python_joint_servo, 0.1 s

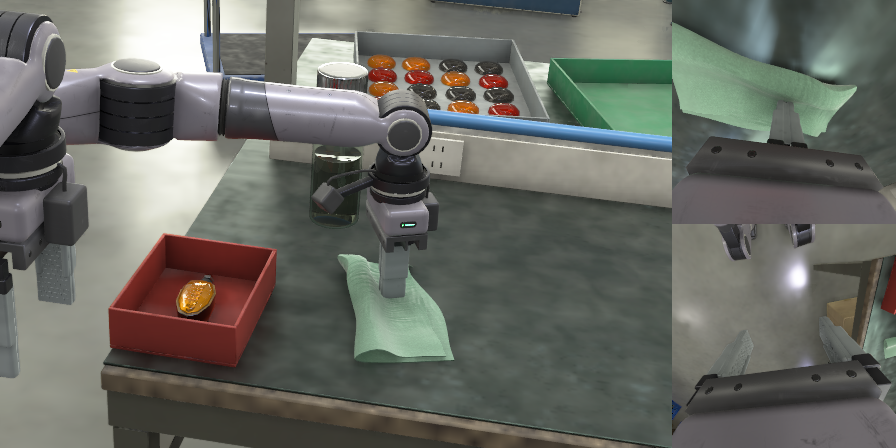R joints 111 3 -81 91 -69 99 -89, 339 37 978, 0 0 -100, 0 100 0, 94. L joints 84 41 -84 29 86 -85 11, 569 514 776, 3 2 -100, -38 92 1, 0. Torso joints 243. Camera 668 -635 1441, -13 88 -45, 98 18 6
right.servo_j([1.935, 0.050, -1.411, 1.586, -1.200, 1.732, -1.546])
right.gripper.move(0.094)
left.servo_j([1.467, 0.714, -1.474, 0.509, 1.494, -1.487, 0.184])
left.gripper.move(0.000)
torso.move(0.243)

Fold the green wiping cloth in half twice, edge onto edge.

right.servo_j([1.936, 0.050, -1.410, 1.587, -1.199, 1.732, -1.545])
left.servo_j([1.497, 0.742, -1.468, 0.555, 1.484, -1.522, 0.202])
left.gripper.move(0.007)
